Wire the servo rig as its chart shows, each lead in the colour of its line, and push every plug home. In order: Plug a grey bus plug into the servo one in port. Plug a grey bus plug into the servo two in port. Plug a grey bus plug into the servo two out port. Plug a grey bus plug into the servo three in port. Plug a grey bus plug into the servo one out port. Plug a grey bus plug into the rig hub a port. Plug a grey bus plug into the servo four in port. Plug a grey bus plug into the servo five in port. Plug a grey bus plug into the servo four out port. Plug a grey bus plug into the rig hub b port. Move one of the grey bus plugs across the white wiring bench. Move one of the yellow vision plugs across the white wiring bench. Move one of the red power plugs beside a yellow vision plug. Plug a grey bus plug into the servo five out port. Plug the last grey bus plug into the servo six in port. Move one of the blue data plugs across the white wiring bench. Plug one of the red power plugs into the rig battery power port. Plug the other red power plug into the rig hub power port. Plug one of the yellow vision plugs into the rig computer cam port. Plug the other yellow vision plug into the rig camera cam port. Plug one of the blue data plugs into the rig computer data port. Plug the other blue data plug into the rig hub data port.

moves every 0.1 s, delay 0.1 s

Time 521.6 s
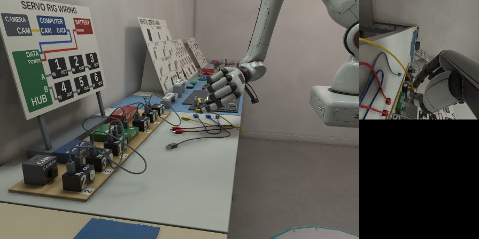C516 R521563502415545474518479404000t527550676i531583677m508553598r486552585l470552579e598438538

R507505479500482500500
R507506480500482500500
R506506481501482500500
R505505481502482501500
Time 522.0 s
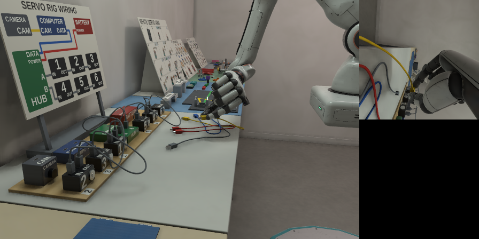C516 R524566492424545453543481412000t527550676i531583677m508553598r486552585l470552579e592443538

R505505482502483501500
R506505483502483501500
R505504483502483501500
R504504483503483501500
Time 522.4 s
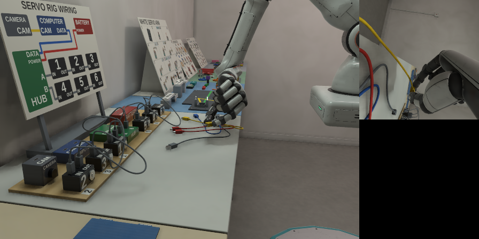C516 R527568483438546436565484426000t527550676i531583677m508553598r486552585l470552579e587447535

R504504483504484502500
R505504483504484502500
R504504484504484502500
R504503485504483502500
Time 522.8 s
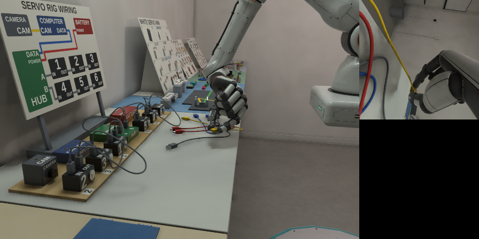C516 R530570475454548425582491444000t527550676i531583677m508553598r486552585l470552579e583450530

R505503485505484502500
R504503484505484502500
R504504484505484502500
R504507486505486502500
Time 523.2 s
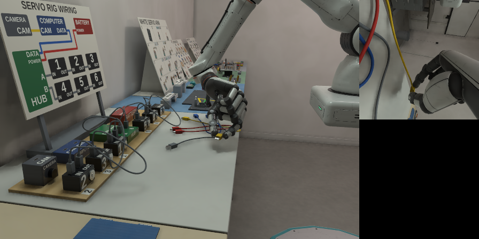C516 R532572469470552420593496463000t527550676i531583677m508553598r486552585l470552579e581452525

R504509488504488502500
R503514493503493501500
R501517497501497501500
R501511500
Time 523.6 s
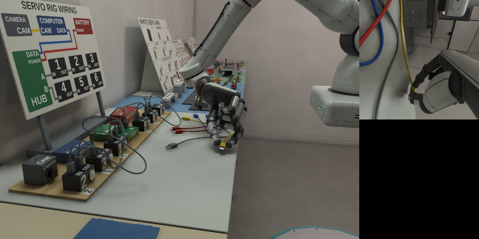C516 R534579464481555419597500478000t527550676i531583677m508553598r486552585l470552579e576457519

hold
hold
hold
R501501501
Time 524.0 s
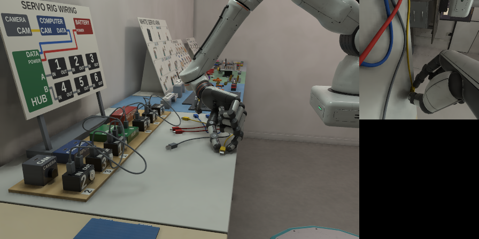C516 R534580464481555419597500477000t527550676i531583677m508553598r486552585l470552579e576458519

R501502501
R501499501t503503499
Rt504503499
R501499500t505503499
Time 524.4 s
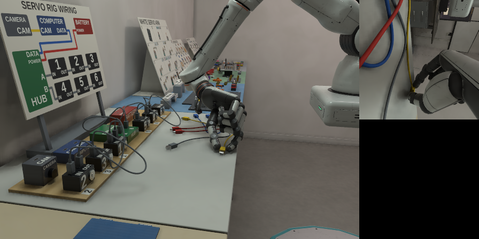C516 R534580464481555419597500477000t530549676i531583677m508553598r486552585l470552579e576458519

Rt503503499
hold
Rt501503499
Rt500496502i500502500
Rt500495501
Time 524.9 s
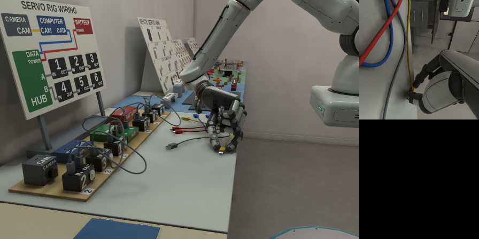C516 R534580464481555419597500477000t531549676i531583677m508553598r486552585l470552579e576458519

Rt500495501i499502500
Rt500494501i500502500
Rt500496501i500502500
Rt501499501
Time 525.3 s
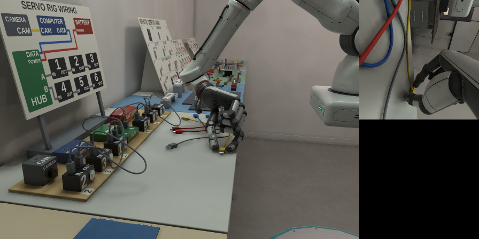C516 R534580464481555419597500477005t530543677i530585677m508553598r486552585l470552579e576458519

Rt501502500
Rt502506499
Rt502508498
Rt502508498
Rt502506498
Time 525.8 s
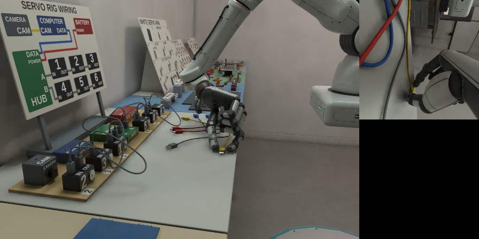C516 R534580464481555419597500477002t530546677i531586677m508553598r486552585l470552579e576458519

Rt501501499
Rt500496500
Rt500492501
Rt501495500i499501501
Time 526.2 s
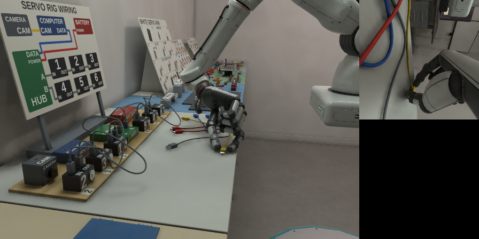C516 R534580464481555419597500477000t530549676i531587677m508553598r486552585l470552579e576458519

hold
Rt502503500
Rt502504500
hold
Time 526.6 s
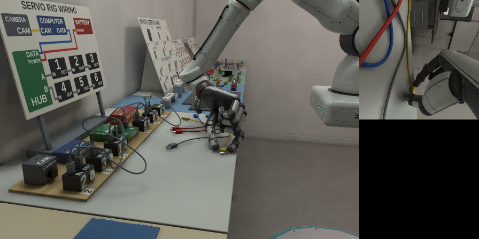C516 R534580464481555419597500477003t531546676i530588678m508553598r486552585l470552579e576458519

Rt502505500
Rt502505500
Rt502505499
Rt502503499
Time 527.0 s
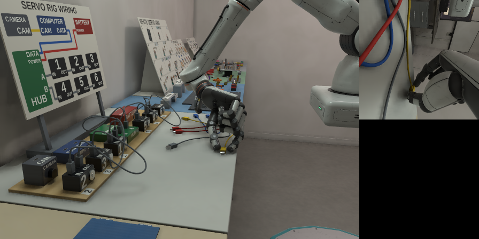C516 R534580464481555419597500477000t531551676i530588678m508553598r486552585l470552579e576458519

Rt502499499
Rt502498499
Rt502498499
Rt502496500
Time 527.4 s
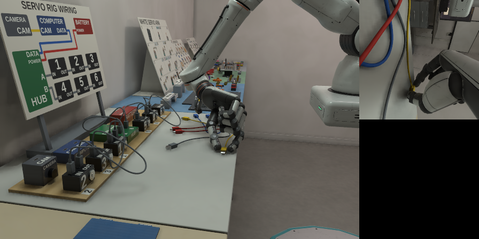C516 R534580464481555419597500477000t531550675i530588678m508553598r486552585l470552579e576458519

Rt501495501
R501492501t501496501
R500482501t501500501
R500475500t500500501
R501473500t499499501
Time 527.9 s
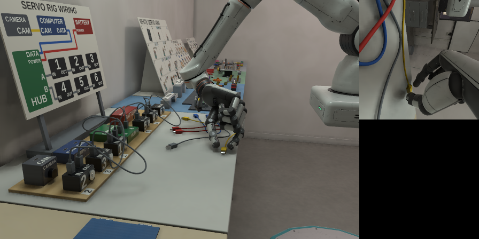C516 R533575464481555419597500477002t532547676i530588678m508553598r486552585l470552579e579454519

R502477500t498497501
R501483501
R501491501
R501496501t499499500
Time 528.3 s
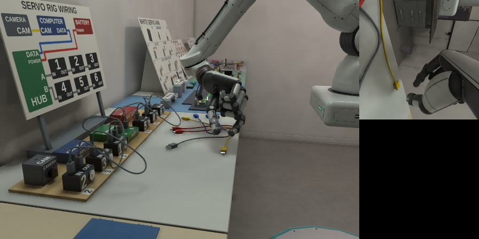C516 R533567464481556419597501477004t530545677i530588678m508553598r486552585l470552579e582449519

hold
R501499500500500500500
R501498500
R504489500
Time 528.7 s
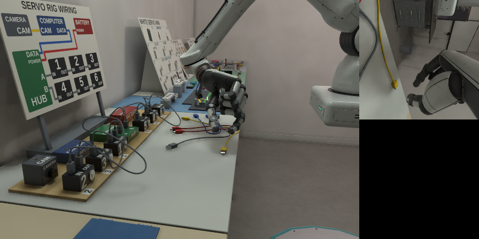C516 R534566464481556419597500477005t530544677i530588678m508553598r486552585l470552579e582449518

R506478501500501500500
R504475506500506500500
R500481511499511499500
R495489516498515498500
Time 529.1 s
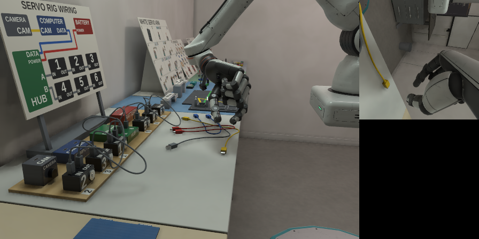C516 R534558467474556421595500468005t530544677i530588678m508553598r486552585l470552579e589442520

R492495519498517498500
R490499521499518499500
R490499521500518500500
R490499521500518499500
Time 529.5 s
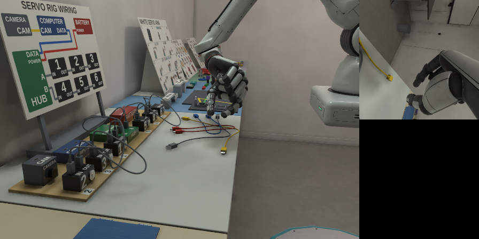C516 R529557474457555429585497447005t530544677i530588678m508553598r486552585l470552579e593439524

R489499521500518499500
R488500522501519500500
R488501522502519500500
R488503522502518499500
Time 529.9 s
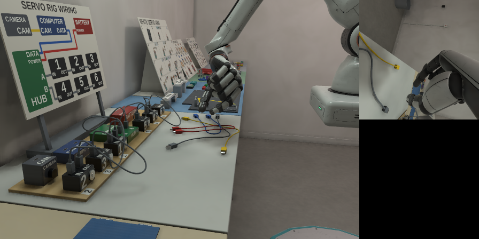C516 R521557486438557446564497423005t530544677i530588678m508553598r486552585l470552579e599435529

R487506522502518498500
R485510523502519498500
R486513523503518498500
R486515523503517497500
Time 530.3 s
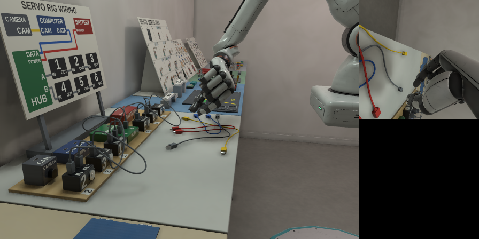C516 R515561495429560464543497410005t530544677i530588678m508553598r486552585l470552579e600435531

R486515522503517497500
R488513518503514498500
R492508513503510499500
R496504508502506499500
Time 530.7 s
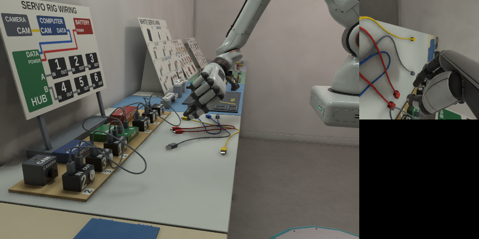C516 R508568506425564484521500402005t530544677i530588678m508553598r486552585l470552579e599436532

hold
hold
hold
hold
hold
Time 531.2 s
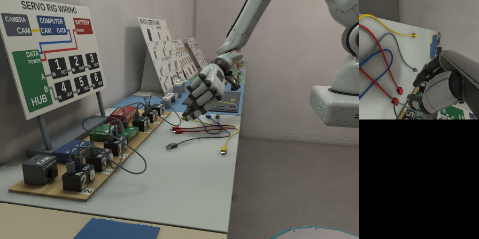C516 R507569506425565486519500402005t530544677i530588678m508553598r486552585l470552579e599436532

R501499499
hold
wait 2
R500506500499499504500
R500514499498499508500
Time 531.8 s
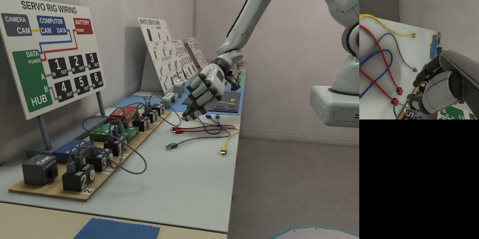C516 R507569506424564486519500402005t530544677i530588678m508553598r486552585l470552579e598437532

R500520498498499511500
R500521497498499512500
R501520498499499508500
R501516499
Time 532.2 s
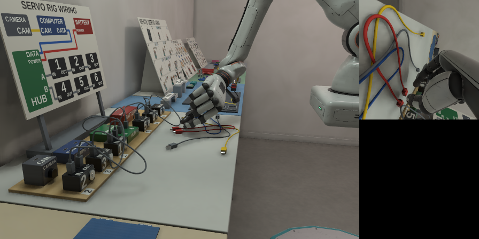C516 R506577505416552483520500402005t530544677i530588678m508553598r486552585l470552579e589445536

R501509500500500501500
hold
hold
hold
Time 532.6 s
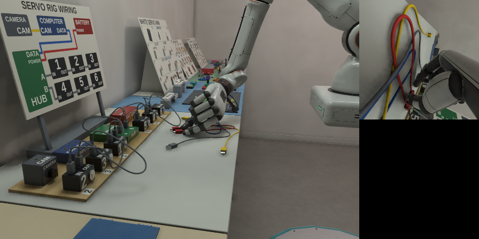C516 R506580505415550482521501402005t530544677i530588678m508553598r486552585l470552579e587447536

hold
R501500500
R501501500
R501501500
R501499500i501501500
Ri501502500
Rt501500500i501502500
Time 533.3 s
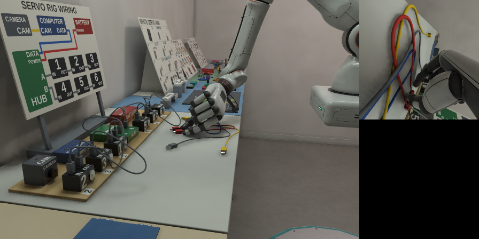C516 R506580505415550482521501402005t529544677i530588678m508553598r486552585l470552579e587447536

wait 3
R498499501i499501500
R495498501i499500500
R494498500i499499500
R495498499i500499500
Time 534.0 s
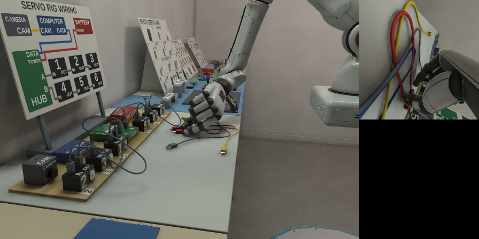C516 R504580505415550482521501402006t530544677i529589678m508553598r486552585l470552579e587448536

R496499499
R497499500
R499499500
R500499500
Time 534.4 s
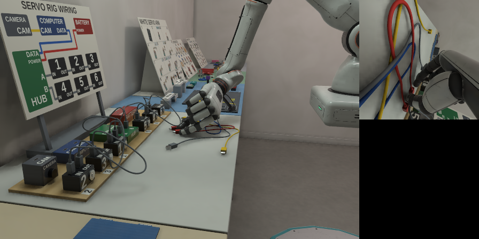C516 R503580504415550482521501402005t530544677i529588678m508553598r486552585l470552579e586448536

hold
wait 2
Rt497509499i501495499
Rt498511497
Rt498511497i501495499
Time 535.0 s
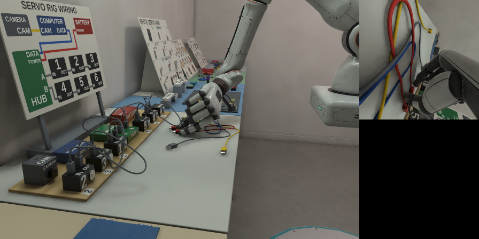C516 R502580504415550482521501402000t528548676i530585678m508553598r486552585l470552579e586448536

Rt500511497i501495499
Rt502511497
Rt502511496
Ri499494498
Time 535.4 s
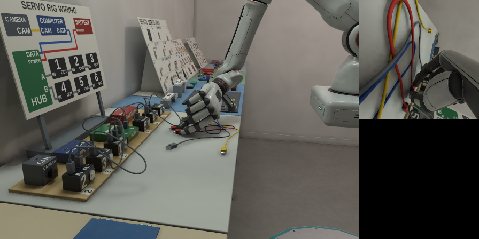C516 R502580504415550482521501402000t528554675i532586678m508553598r486552585l470552579e586448536

Rt502508497
hold
R501500500
hold
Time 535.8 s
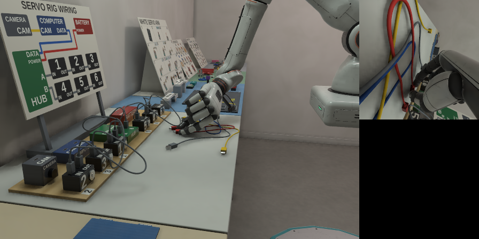C516 R502580504415550482521501402000t528555674i531586678m508553598r486552585l470552579e586448536

hold
R501501501494500499500
R501502502489500498500
R501501502492500499500
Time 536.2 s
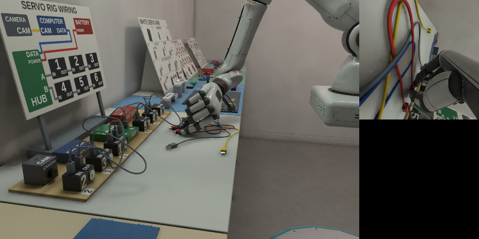C516 R502580505416550480521495402000t528555674i531586678m508553598r486552585l470552579e585451538

hold
hold
R502488499500499500500
R504477497500497500500
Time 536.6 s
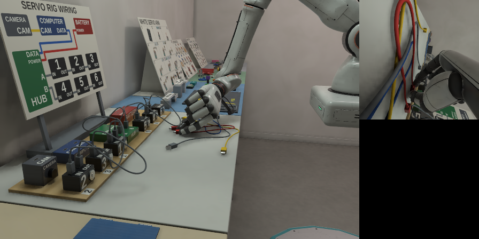C516 R502580505416550477521490403000t528555674i531586678m508553598r486552585l470552579e585451539

R509474492500493501500
R514479487500488501500
R516486482500485501500
R515492479501483500500
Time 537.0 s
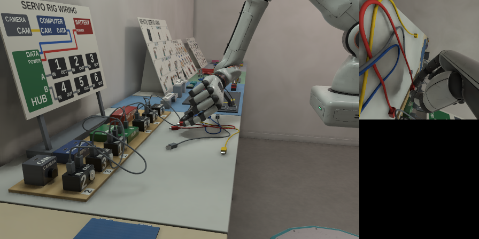C516 R507570500420549467533491406000t528555674i531586678m508553598r486552585l470552579e590445537

R514497478501483500500
R513499479501482500500
R511501479502482500500
R510502479502483499500
